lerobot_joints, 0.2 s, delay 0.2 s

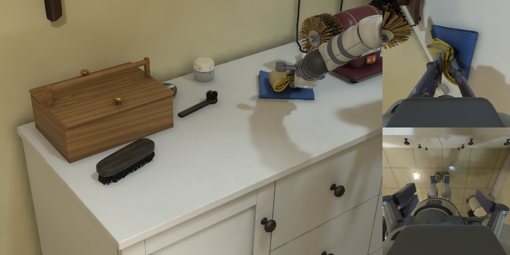R joints 157 27 98 103 -43 -106 86, 270 -74 264, 0 0 -100, 0 -100 0, 120. L joints 146 -5 -1 75 -82 22 -31, 683 106 53, 71 -37 -60, -43 44 -79, 16. Torso joints 380. Camera -424 1227 814, 71 -49 -51, -57 -82 -1
{"right_j1.pos": 157.0, "right_j2.pos": 26.6, "right_j3.pos": 98.4, "right_j4.pos": 102.5, "right_j5.pos": -42.8, "right_j6.pos": -105.6, "right_j7.pos": 86.0, "right_grip.pos": 100, "left_j1.pos": 146.1, "left_j2.pos": -5.0, "left_j3.pos": -1.2, "left_j4.pos": 75.1, "left_j5.pos": -82.3, "left_j6.pos": 21.9, "left_j7.pos": -31.1, "left_grip.pos": 14, "t1.pos": 379.6}

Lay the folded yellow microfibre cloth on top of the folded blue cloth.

{"right_j1.pos": 157.0, "right_j2.pos": 26.6, "right_j3.pos": 98.4, "right_j4.pos": 102.5, "right_j5.pos": -42.8, "right_j6.pos": -105.6, "right_j7.pos": 86.0, "right_grip.pos": 100, "left_j1.pos": 146.2, "left_j2.pos": -4.9, "left_j3.pos": -1.2, "left_j4.pos": 75.2, "left_j5.pos": -82.0, "left_j6.pos": 22.0, "left_j7.pos": -31.6, "left_grip.pos": 34, "t1.pos": 379.6}
